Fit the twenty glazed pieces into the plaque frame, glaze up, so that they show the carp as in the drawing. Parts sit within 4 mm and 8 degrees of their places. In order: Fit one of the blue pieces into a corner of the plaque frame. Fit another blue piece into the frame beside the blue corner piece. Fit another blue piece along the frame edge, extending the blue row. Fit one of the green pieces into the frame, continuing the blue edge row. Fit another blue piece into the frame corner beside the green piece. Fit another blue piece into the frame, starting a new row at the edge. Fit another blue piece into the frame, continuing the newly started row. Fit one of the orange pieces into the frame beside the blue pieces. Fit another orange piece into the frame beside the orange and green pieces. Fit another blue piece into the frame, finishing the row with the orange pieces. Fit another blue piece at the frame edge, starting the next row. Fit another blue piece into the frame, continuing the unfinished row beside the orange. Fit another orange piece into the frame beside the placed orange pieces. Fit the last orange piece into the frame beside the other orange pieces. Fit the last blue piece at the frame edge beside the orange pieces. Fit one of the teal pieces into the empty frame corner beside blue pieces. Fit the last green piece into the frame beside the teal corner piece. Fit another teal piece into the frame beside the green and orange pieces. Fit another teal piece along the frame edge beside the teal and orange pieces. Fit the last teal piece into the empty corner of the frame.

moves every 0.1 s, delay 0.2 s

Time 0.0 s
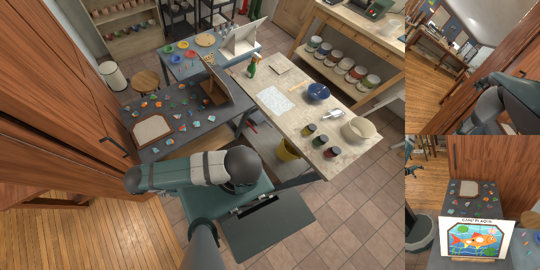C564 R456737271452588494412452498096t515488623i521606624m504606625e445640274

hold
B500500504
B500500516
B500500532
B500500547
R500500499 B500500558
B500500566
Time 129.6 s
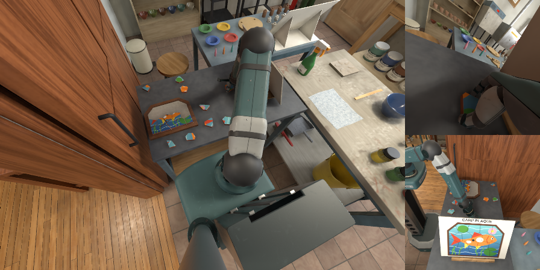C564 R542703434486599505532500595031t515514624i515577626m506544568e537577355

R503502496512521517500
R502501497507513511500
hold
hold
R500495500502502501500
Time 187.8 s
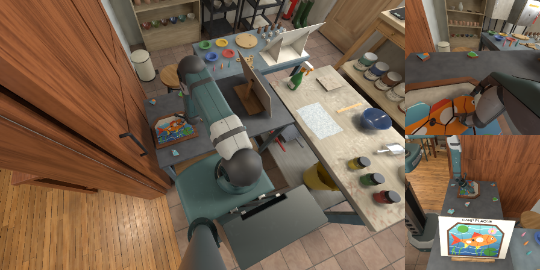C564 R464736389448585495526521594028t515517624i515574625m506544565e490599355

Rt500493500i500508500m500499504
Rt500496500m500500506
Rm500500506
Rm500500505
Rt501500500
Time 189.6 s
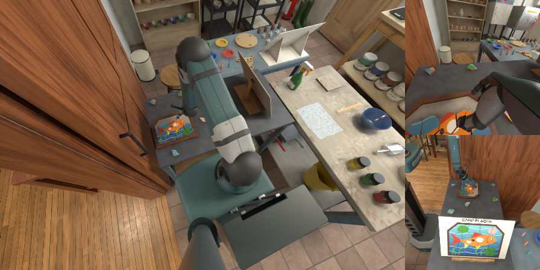C564 R462713391448585496526520595038t515510624i515584625m506543574e493580349

R471469522504497503500
R466479526505498504500
R463490529505498504500
R462497530505498504500
R462499531505498504500
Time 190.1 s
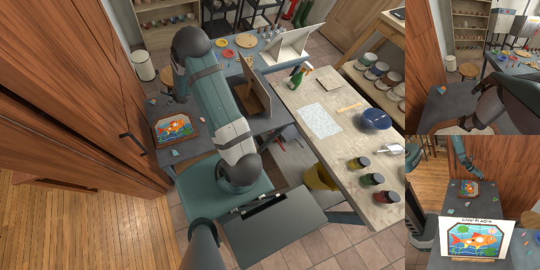C564 R447696403443582500521515597038t515510624i515584625m506543574e492570343

R461500531506498505500
R462501530506498505500
R463501531506498505500
R463501531506498505500
R464501530505499504500
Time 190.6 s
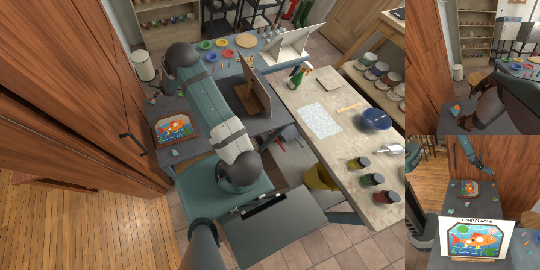C564 R426696420437578505516507598038t515510624i515584625m506543574e485581346

R471500525504499504500
R479500518504499503500
R490501510
hold
hold
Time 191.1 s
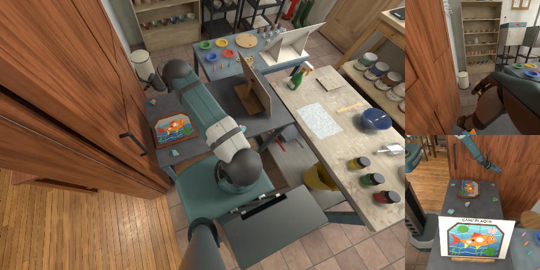C564 R409696432432573509513500599038t515510624i515584625m506543574e479596348

hold
R500500500
R500503500
R500509500e500509500
R500515500e500516500
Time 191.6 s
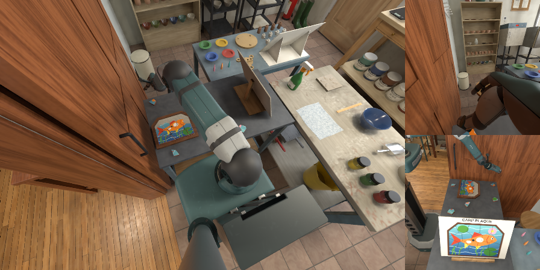C564 R409696433432573509513500599038t515510624i515584625m506543574e479598348

R500521500e500521500
R500525500e500524501
R501525500e500524501
R501523500e500523500
R500521500e500521500
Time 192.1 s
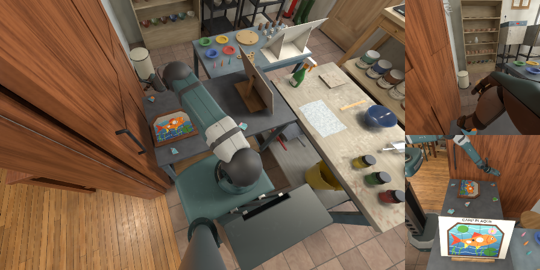C564 R409698433432573509513500599038t515510624i515584625m506543574e479598348

R500519500e500519500
R500517500e500518500
R500520500e500520500
R500520500e500520500
R500519500e500519500
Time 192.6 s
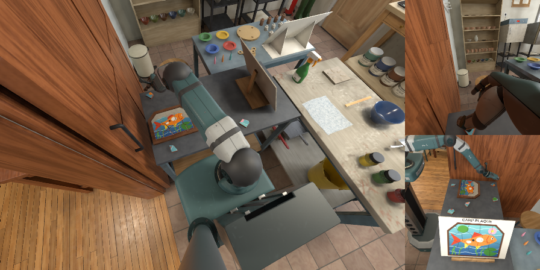C564 R409698433432573509513500599038t515510624i515584625m506543574e479598348

R500518500e500518500
R500517500e500517500
R500516500e500516500
R501515500e500515500
R501514500e500515500
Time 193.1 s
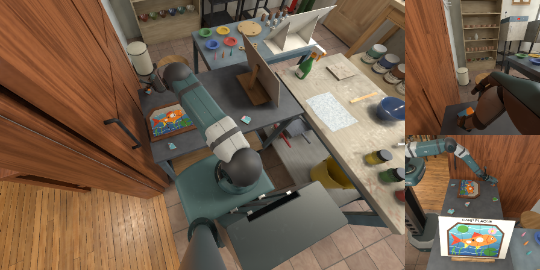C564 R409698433432573509513500599038t515510624i515584625m506543574e479599348

R500514500e500516499
R500513500e501515499
R500508500
hold
hold
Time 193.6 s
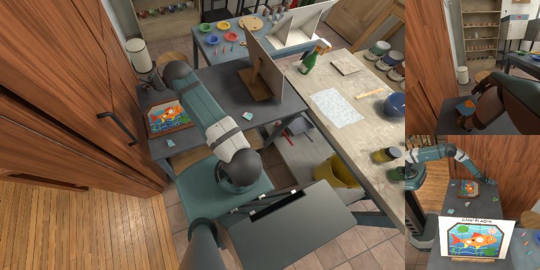C564 R409696433432573509513500599038t515510624i515584625m506543574e479597348

hold
hold
hold
R500504500t500505500i500495500
R500509500
R500511499i500495500
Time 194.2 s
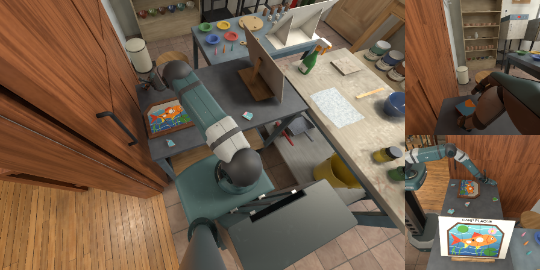C564 R409696433432573509513500599038t515510624i515584625m506543574e479598348

R501510499t500504500i500495500
R501506500500501501500i500495500
Rt500503500i500495500
R500501500500500500500t500504500i500495500
Rt500499500i500499500
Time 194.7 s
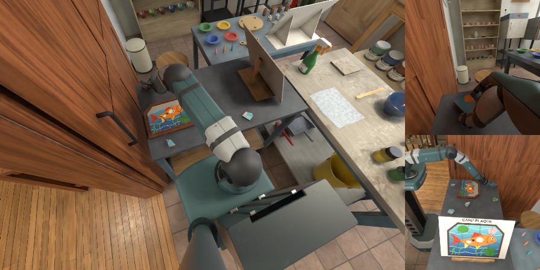C564 R409700433432572509514500599028t515516624i515576625m506543574e479601349

Rt500503499i500496499m500500499
Rm500500497
Rt500504500i500496500
R500500500500499498500m500500497
R498499501499494489500t500503500m500500497
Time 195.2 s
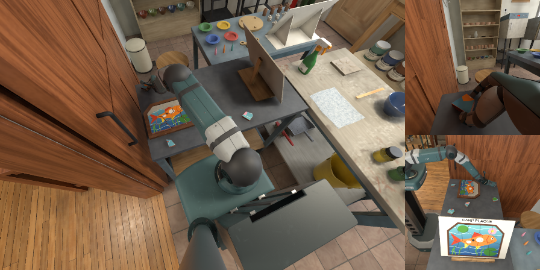C564 R409700433432572509514500599024t515519624i515572625m507543573e479601349

R497498502499487480500t500504500i500496500
R496497502500483477500i501495499
R496497501501481477500t500504500m500500499
R496498501502479479500t500505499i501495499
R496498500504478480500
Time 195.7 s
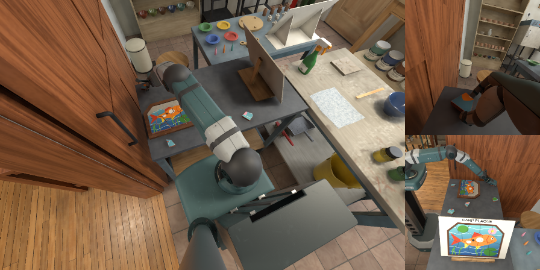C564 R409700433454589497493499600021t515520624i515570625m507543569e478601348

R496499500505477482500
R496499499506477483500
R496499498508476484500
R496500498509477486500
R498500499505486492500
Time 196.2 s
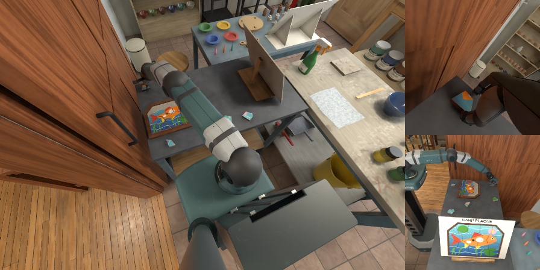C564 R408700433491599495452500588021t515521624i516570625m507544568e477608348

hold
R500500500
hold
Rt500503500i500497500
Rt500501500i500499500
R500498500t500499500i500501500
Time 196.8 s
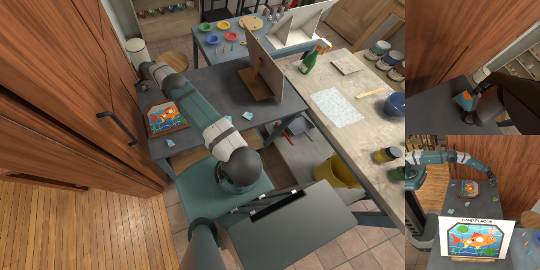C564 R408700433502600501438500579020t515521624i516570625m507544568e476610348

R500492500t500497500i500503500
R500487500500502501500t500495500i500505500
R497489498495513508500t500492500i500510500m500500503
R494495496491522515500t500495500i500508500m500500504
R496500496493517511500t500497500m500500504
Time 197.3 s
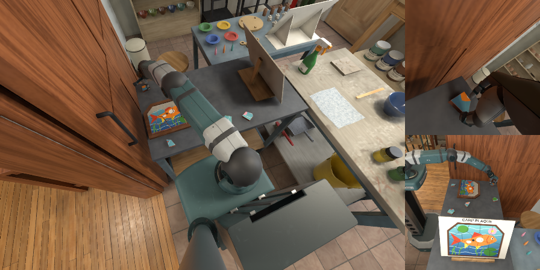C564 R408698433501600501438500579024t515519624i515572626m507544568e476607347

Rm500500503
R500499500
hold
R500501500t500506500i500495500m500500501
R500504500
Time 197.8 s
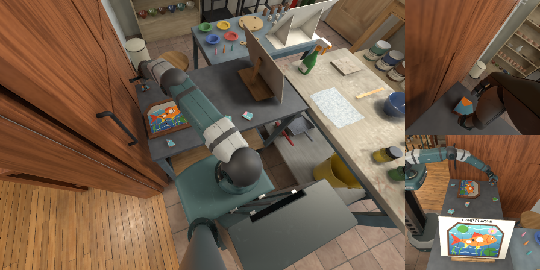C564 R406696431486599493458500591034t515513624i515580626m507543573e476604347

R500508500i500495500
R500510500500499500500t500504500i500495500
R500509500t500504500i500495500
R500506499500499500500i500494500
Rt500504500i500494500
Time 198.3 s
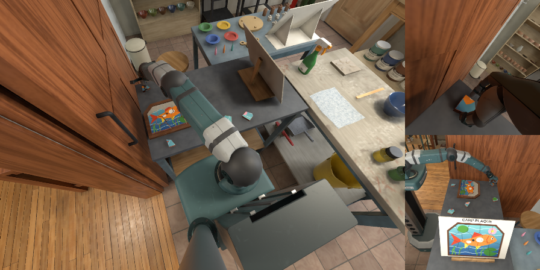C564 R406699431486599493457500590024t515519624i515574626m507543574e476607347

R500500500500500500500t500502499i500496499m500500499
R500500500501498499500t500503499m500500497
R499500500504490494500
R497500499507481488500m500500497
R497500498510477486500m500500497
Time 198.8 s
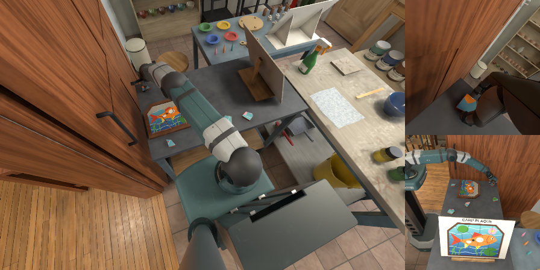C564 R406700431489599494454500589022t515520624i515571625m507543572e476608347

R497500497511476487500
R498500496512476488500
R498500496514476488500
R499501496515477490500
R500501496517478491500
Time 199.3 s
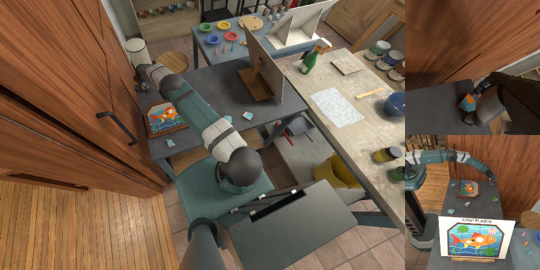C564 R405700431511598515421500561022t515520624i515571625m507543569e474609346

R500501496519479492500
R500502495520480492500
R501503495522481493500
R501502496522484495500
R501502498514491497500
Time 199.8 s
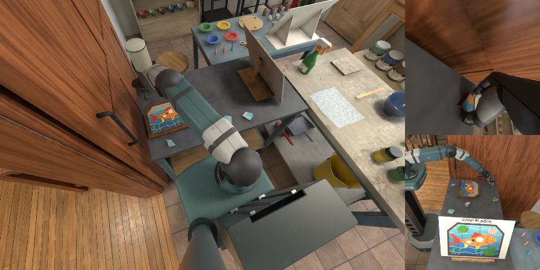C564 R405700430513584553403500524022t515520624i515571625m507543569e473602344

hold
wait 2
Rt500502500i500498500
R500498500t500499500i500499500
R500492500t500498500i500502500
R500486500498502501500t500496500i500504500
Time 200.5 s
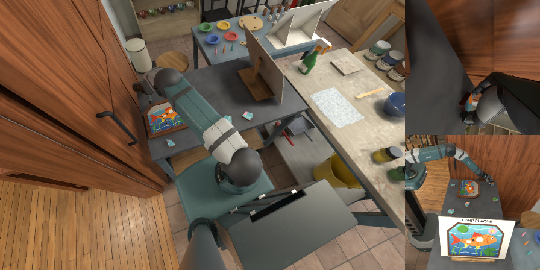C564 R405701430509573568401500513022t515520624i515571625m507543569e472601343

R500486503487509503500t500491500i500511500m500500501
R500491505475518506500t500493500m500500503
R499494506472524509500i500506500m500500504
R500496505473527510500m500500504
R501497504476529512500
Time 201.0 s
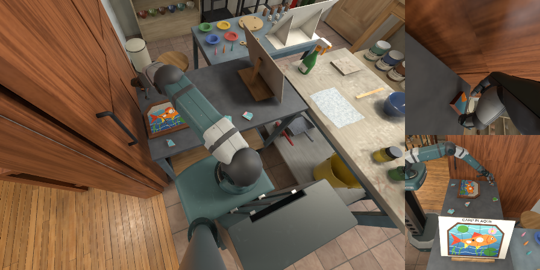C564 R405696430513585551404499527034t515513624i515580625m507543570e473598344

R502498504480531514500
R503499504483532516500
R504500503485532517500
R504500502487531519500
R504500501489531521500
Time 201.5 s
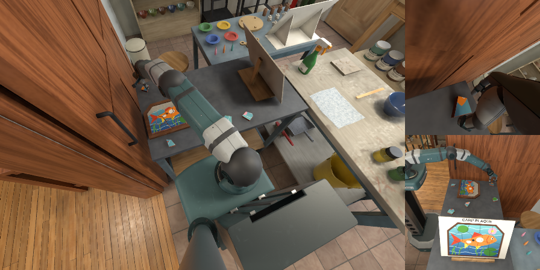C564 R405695430507599508428500570036t515511624i515582625m507543574e475605346

R506501500492531524500
R506502500494529526500
R506504499496527528500
R506505498498523528500
R504503498499514518500
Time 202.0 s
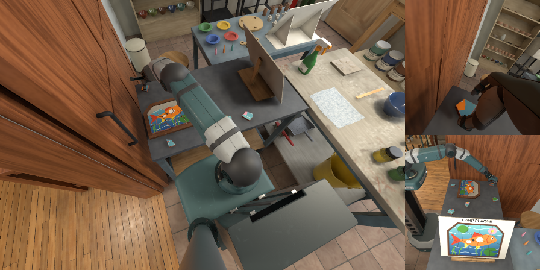C564 R406695431461592495485499599036t515511624i515582625m507543574e477598347

hold
hold
hold
R500504500t500506500i500495500
R500508500500500501500
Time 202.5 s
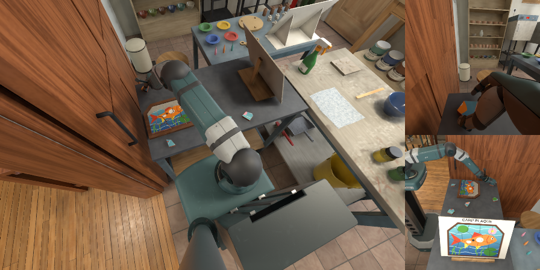C564 R407696430438578504507500600036t515511624i515582625m507543574e478597347

R500510500i500495500
R500510499t500504500i500495500
R500506499t500503500i500495500
Rt500503500i500495500
R500500500t500499500i500495500
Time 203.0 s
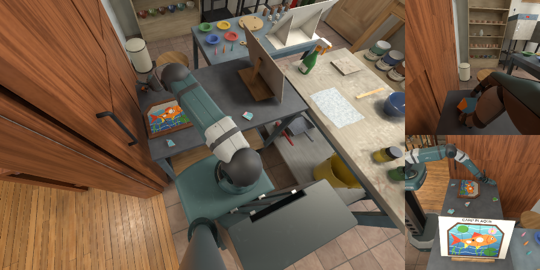C564 R407700430437578504507500600027t515517624i515576625m507543574e478600347

R500500500500499498500t500502500i500496499
R498499501500493490500t501504500i501497499m500500497
R497498502501486481500t501506499i501497499
R496498501502481478500m500500497
R496498501502479478500t500505500i500496500m500500497
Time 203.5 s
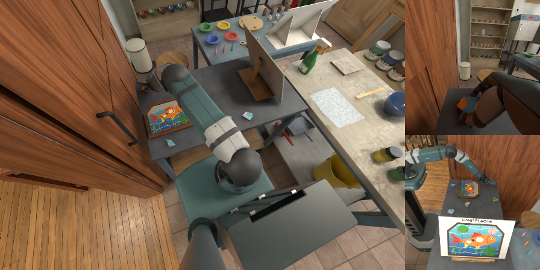C564 R406700430442582502503500600025t515518624i515572625m507543573e477600347

R496498500504478480500t499503500
R496498500506477481500
R496499499507477483500
R496499499508477484500t500504499i500495499
R497500498509476485500
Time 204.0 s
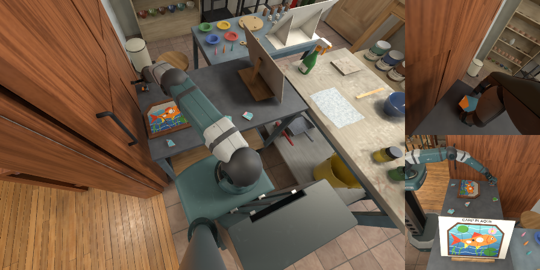C564 R406700430476597493468499595023t515519624i515572625m507543569e476605347

R497500498509477487500
R498500499506486492500
hold
hold
R500500499500500500500
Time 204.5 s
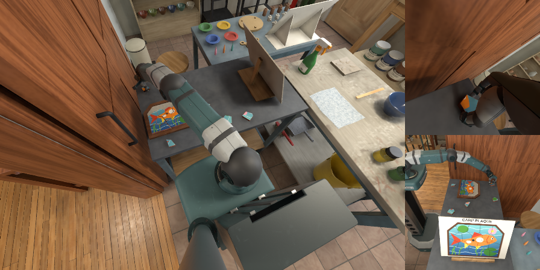C564 R405700430505600505431500572023t515519624i515571625m507543569e474610346

hold
R500498500t500506500i501495500m500501499
R501492500t500507499i501494499m500501498
R503485499m500500497
R512478494499502500500t501508499i501493499m500500497
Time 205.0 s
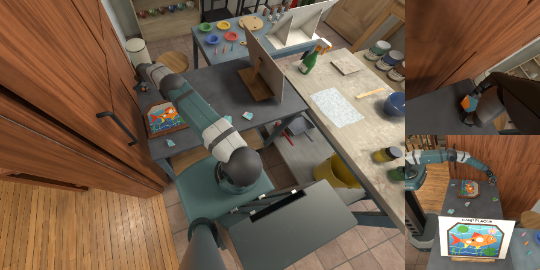C564 R405700430506600505431500572023t515519624i515571625m507543569e474609346

R524478487497504500500
R534483481495506500500
R540490477494508499500
R543496476494508499500
R543499476494508499500
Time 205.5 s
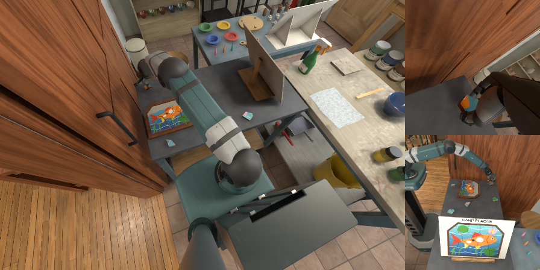C564 R414691425506600501435503576022t515521624i515572626m507544565e478590345

R543500477493508499500
R544500477493509499500
R544500477494509499500
R544500477494509499500
R543501477494510499500
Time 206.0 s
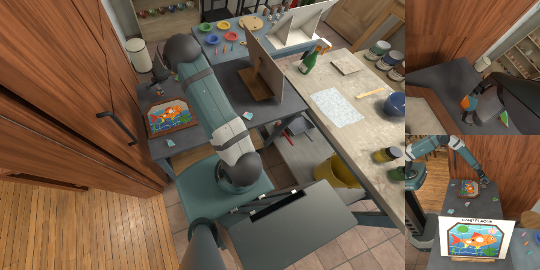C564 R437690411505599490447512584022t515521624i515572626m507544565e487572341

R544501477494510499500
R544501477495510499500
R541501479495510500500
R534503483496508500500
R525504488496506499500
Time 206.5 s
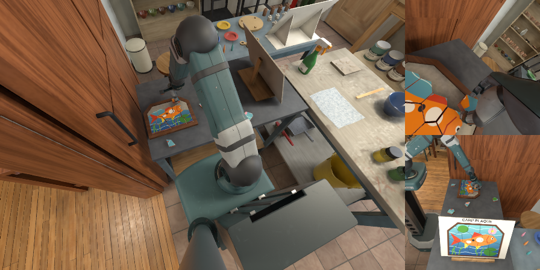C564 R460690398503598479463520591022t515521624i515572626m507544565e496561338

R513502494
hold
R501500501
R501500501
hold
